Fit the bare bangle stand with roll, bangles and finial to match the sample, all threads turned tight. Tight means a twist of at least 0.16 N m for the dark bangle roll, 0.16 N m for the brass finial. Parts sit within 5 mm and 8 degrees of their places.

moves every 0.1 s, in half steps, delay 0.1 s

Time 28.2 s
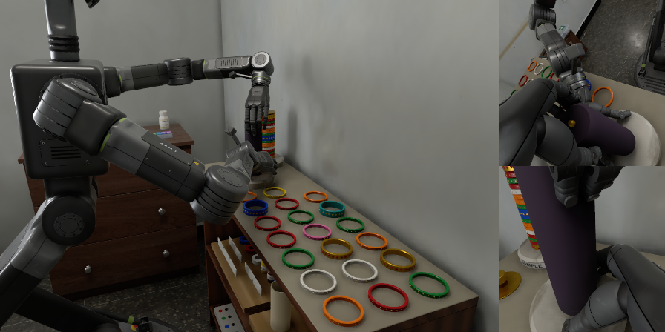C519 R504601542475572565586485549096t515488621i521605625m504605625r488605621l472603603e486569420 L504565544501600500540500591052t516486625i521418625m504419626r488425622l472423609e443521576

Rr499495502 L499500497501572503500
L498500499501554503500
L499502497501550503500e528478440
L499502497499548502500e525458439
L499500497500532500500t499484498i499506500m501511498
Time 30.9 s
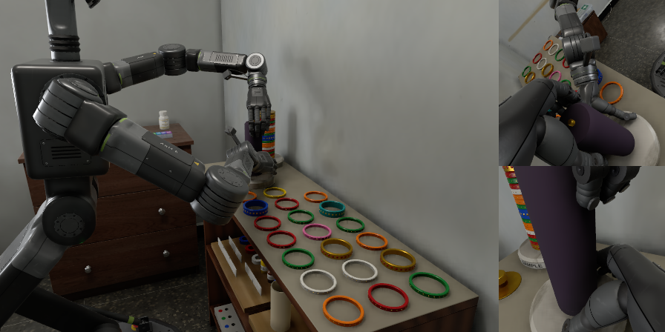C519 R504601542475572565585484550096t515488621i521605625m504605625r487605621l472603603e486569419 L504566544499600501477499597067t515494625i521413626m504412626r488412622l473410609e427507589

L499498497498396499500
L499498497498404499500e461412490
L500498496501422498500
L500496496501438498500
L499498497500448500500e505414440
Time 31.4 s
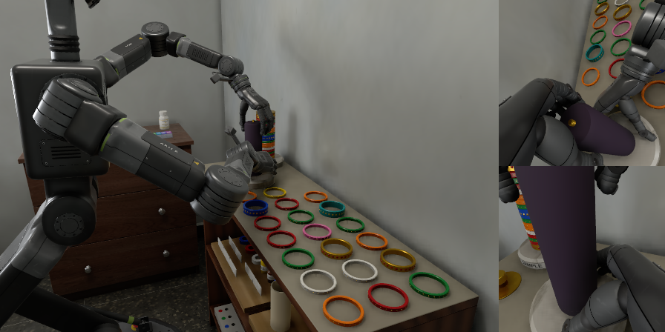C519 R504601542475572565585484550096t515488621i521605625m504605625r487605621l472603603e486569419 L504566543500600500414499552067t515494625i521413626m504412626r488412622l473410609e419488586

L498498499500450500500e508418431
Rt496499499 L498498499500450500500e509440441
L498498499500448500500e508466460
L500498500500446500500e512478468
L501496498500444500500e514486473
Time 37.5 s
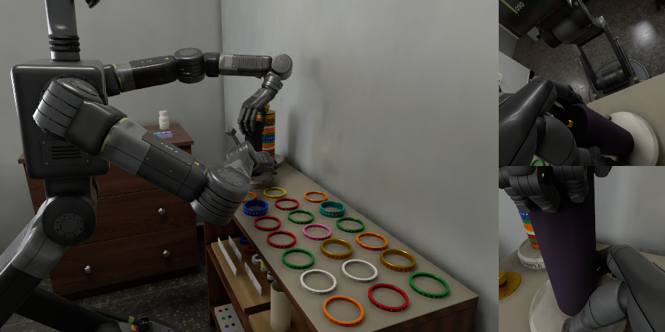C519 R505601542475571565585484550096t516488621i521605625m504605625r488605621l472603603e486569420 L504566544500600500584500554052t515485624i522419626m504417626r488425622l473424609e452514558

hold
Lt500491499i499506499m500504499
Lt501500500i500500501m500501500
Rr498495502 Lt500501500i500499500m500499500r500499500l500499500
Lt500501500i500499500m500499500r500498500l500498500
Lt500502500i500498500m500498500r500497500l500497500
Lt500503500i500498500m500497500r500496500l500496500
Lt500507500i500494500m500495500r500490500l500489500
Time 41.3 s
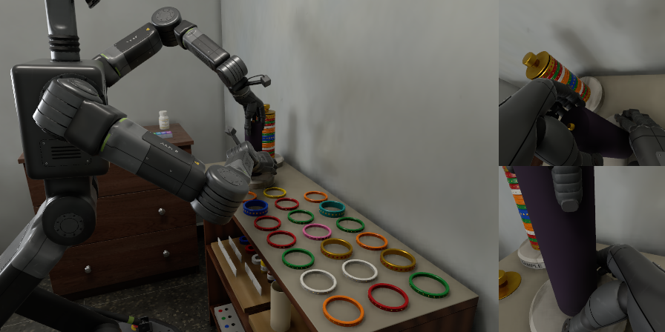C519 R504601542475571565585484550096t516487621i521605625m504605625r487605621l472603603e486569420 L505565543501600500469501405067t515494624i521413626m504412626r488412622l472410609e439487564

L497502501499384502500
L497498501499384502500
L496500499499384502500e545544442
L497500501500386500500
Rr498495501 L497498501500398500500
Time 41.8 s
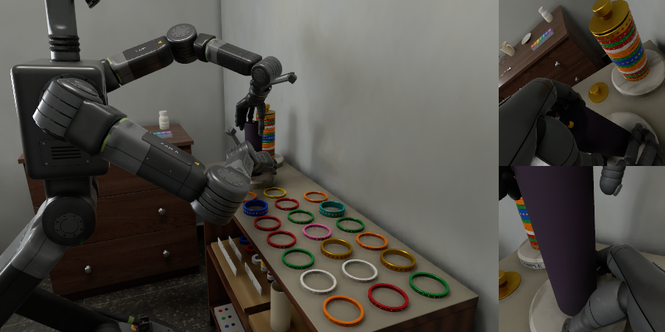C519 R505601541475571565586484549096t516488621i521605625m504605625r488605622l472603603e486569419 L505565543500600500563500422067t515494624i521413626m504412626r488412622l472410609e451499552

L496500500500436500500
L497498501500472500500
L497498501500496500500
hold
hold
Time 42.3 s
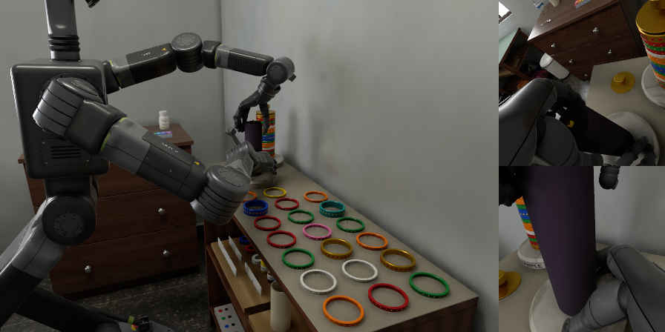C519 R505601541475571565585484549096t516488621i521605625m504605625r488605622l472603603e486569419 L505565544500600500582500443067t515494624i521413626m504412626r488412622l472410609e453504550

hold
Lt500497500m500503500r500503500l500503500
Lt500491500i500506500m500509500r500509500l500508500
Lt500490500i500509500m500505500r500505500l500505500
Lt500496500i500509500m500505500r500505500l500504500
Rr498496501 Lt500501500i500498499m500501499r500503500l500503500
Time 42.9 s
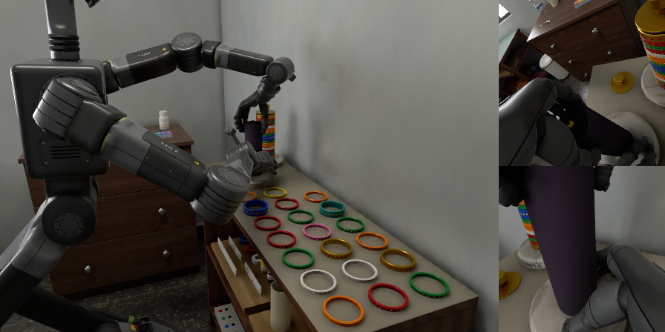C519 R504601541475572565585484549096t516488621i521605625m504605625r488605622l472603603e486569419 L505565544500600500582500443056t515488625i521417626m504417625r488421622l473419609e453504550

Lt501487498i499504499m500505499
Lt502473495i499511498m500508498
Lt502466492i499517498m500511498
Lt502469493
Li500518498m500513498r500503500l500503500
L498496499500510500500t502472494i500516498
L498498499500548500500t501475495i499514498m501512498r500503500e489472507
L498498499500586500500t501478496i499512499m501510498
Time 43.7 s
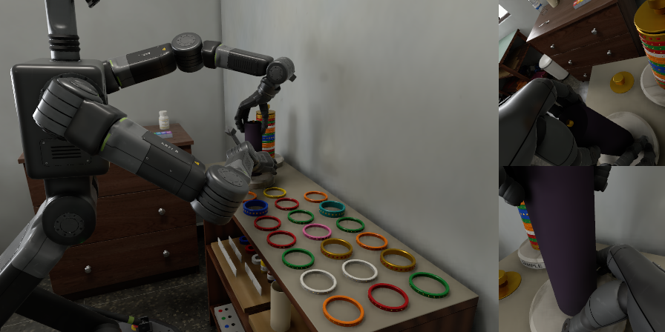C519 R504601541475571565585484550096t516487621i521605625m504605625r488605622l472603603e486569419 L505565544500600500579500439052t516485624i521418625m504418626r488424622l473422609e453502550

L498498499500608500500t500481496i500511499
L499498497500614500500t500482497i500510499m500509498
Rr498495501 L499498497500614500500t500483497i500509499e457458552
L498498499498614499500t500482497e452480574
L498498499498614499500m501508499
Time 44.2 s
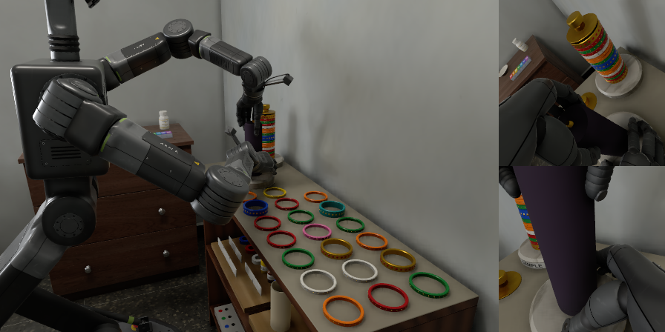C519 R504601541475571565585484550096t516488621i521605625m504605625r487606621l472603603e486569419 L505566543499600500499500400052t515486624i521419625m503418625r488425622l473423609e443492563

Rr498495501 L498498499498614499500t500481497
L498498499500614500500
L498498499500614500500e430506581
L498498499498614499500
L497498501498610499500
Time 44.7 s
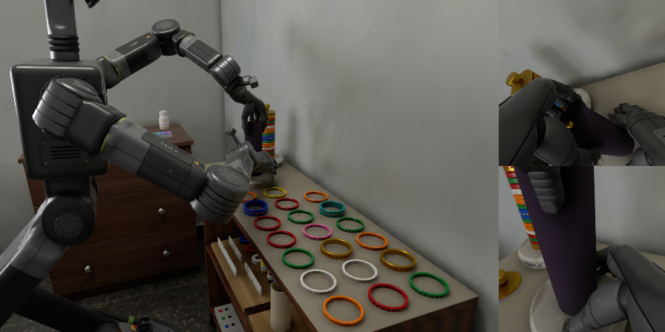C519 R504601542475572565585484550096t516488621i521605625m504605625r487606621l472603603e486569419 L505566542499600500416499446052t515486624i521419625m504419625r488425622l473423609e427493583

L497498501498600499500e443528558
L497498501498592499500
Rr498495501 L500498500498584499500
L500498500498580499500
L500498500498580499500e495566524
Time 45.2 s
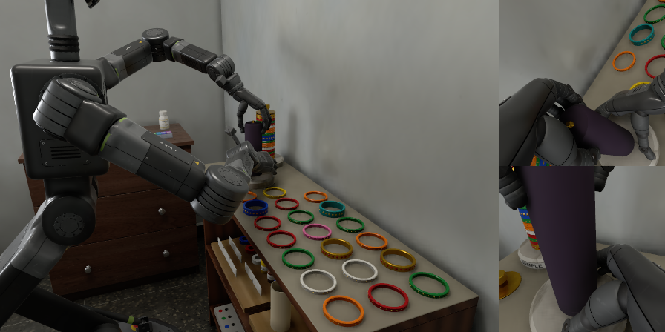C519 R504601542475572565585484550096t515487621i521605625m504605625r487605621l472603603e486569419 L504566543500600501403499525052t515486624i522419625m504419626r488425622l473423609e418502593

Rr498495502 L501498503497580501500e506582517
L501498503497584501500
Rr499495502 L499498502497588501500
L500498500499598502500
L502498501499608502500e572534454
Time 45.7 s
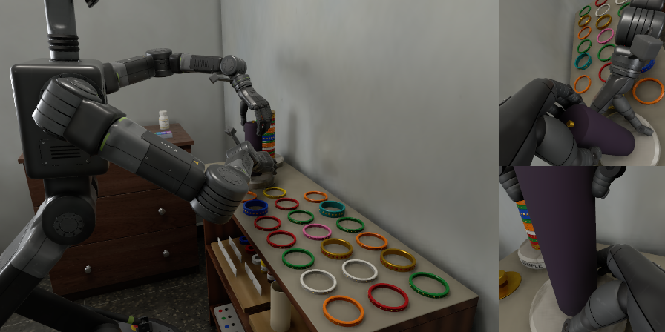C519 R504601542475572565585484550096t515487621i521605625m504605625r487605622l472603603e486569419 L504566543500600501443500582052t516486624i522419625m504418626r488425622l473423609e423518594

L502498501499614504500
L502498501497614503500
L500498500499614504500t497482497i499510499m501509498e590504405
L501498498499612502500
L501498498499592502500
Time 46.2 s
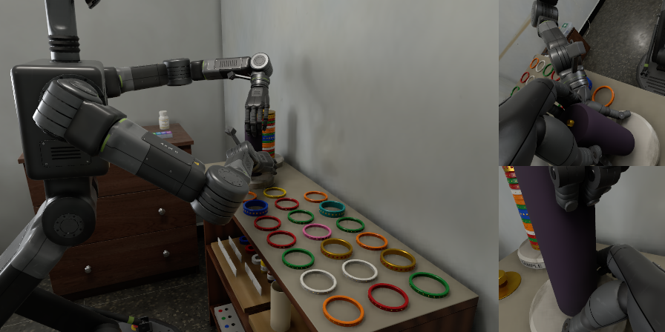C519 R505601542475572565586484549096t515487621i521605625m504605625r488605622l472603603e486569419 L504566544501600500536500593052t516485624i522418625m504418626r488425622l473423609e443521575

L501498498499566502500t498481496i499511499
L499498497501552503500e535488440
L499498497501548503500i499512499m500510498e528466440
L499498497501544503500t498480496e524456441
L499496497500528500500
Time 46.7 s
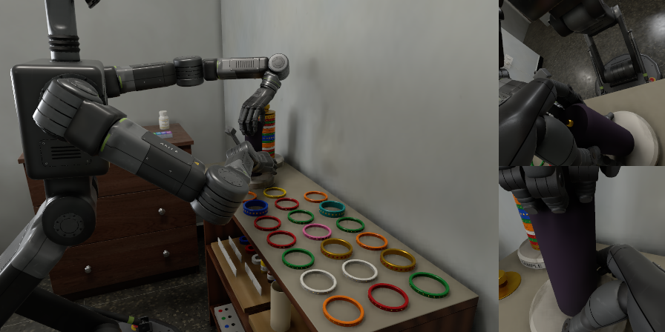C519 R505601542475572565586484549096t515487621i521605625m504605625r488605622l472603603e486569419 L504566544500600500580500561052t515485624i522418625m504418625r488425622l473423609e452515560

Rr498495501 L499496497500510500500
hold
hold
Lt500486498i499508500m501507499
Lt500496500i500502500m500502500
Lt500501500i500499500m500499500r500499500l500499500
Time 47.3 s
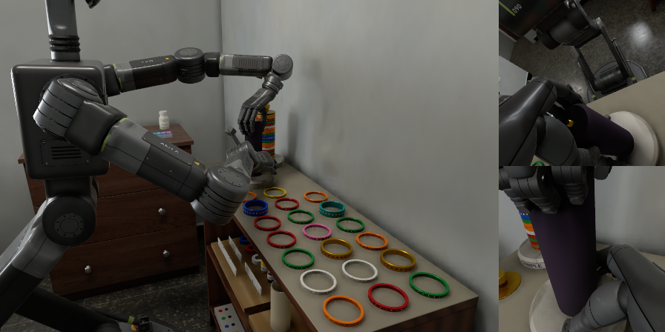C519 R505601542475572565585484550096t515487621i521605625m504605625r487605622l472603603e486569419 L504566544500600500584500554055t515487624i522417625m504417626r488425622l473422609e452514558

L499498497t500501500i500499500m500499500r500498500l500498500
Lt500501500i500498500m500498500r500497500l500497500
Lt500502500i500498500m500498500r500497500l500497500
Lt499508500i500494500m500494500r500492500l500492500
Lt500507500i499495500m500497500r500490500
Lt500504500i499499500l501495500
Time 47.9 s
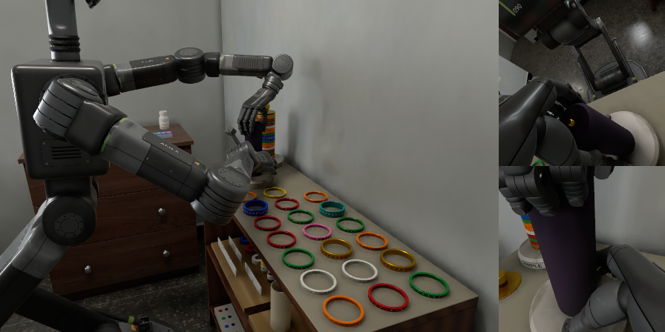C519 R505601542475571565585484550096t515487621i521605625m504605625r487605622l472603603e486569419 L505566544500600500584500554067t515493624i522411626m504412626r487416622l472413609e452514558

hold
L498498499500490500500l500499500
L496498499500452500500l499498500e480492542
L496498500500412500500
L493498502500390500500
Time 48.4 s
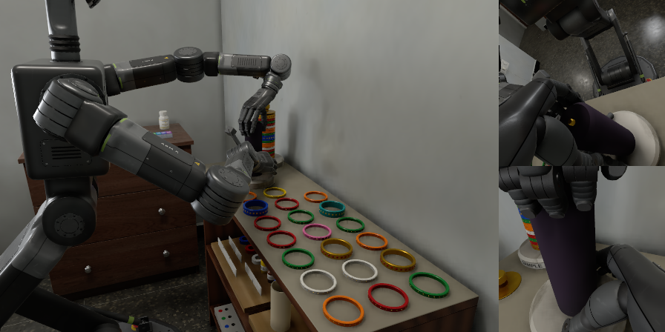C519 R505601541475571565585484550096t515487621i521605625m504605625r487605622l472603603e486569419 L505566544500600501565500576067t515494624i521412626m504412626r487412622l472410609e448513566

L494498500500386500500
L497496497500384500500
L500494496499384497500
L498496495499384497500e411464568
L498496495499386497500
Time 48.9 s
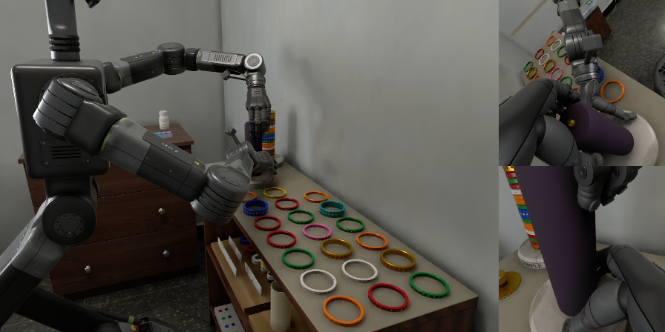C519 R505601542475572565585484550096t515487621i521605625m504605625r487605622l472603603e486569419 L504566544499600501473499596067t515494624i521412626m504412626r487412622l472411609e428508588

L498496495498394499500e439430520
L500496496499404497500
L501496496499418497500e476406472
Rr499496501 L500498494501436498500
L500498496500448500500
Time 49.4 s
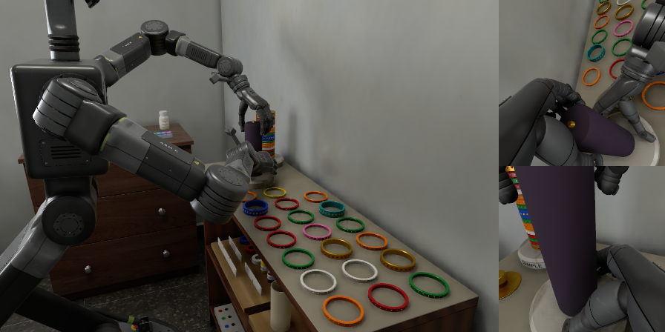C519 R504601542475572565585484550096t515487621i521605625m504605625r487605622l472603603e486569419 L504566543500600500414500550067t515494624i521412626m504412626r487412622l472411609e419488586

L499498497500452500500
L500498500500452500500e509438441
L500498500502450501500e510460457
L501498498500446500500e509478469
L501498498500446500500e512480468
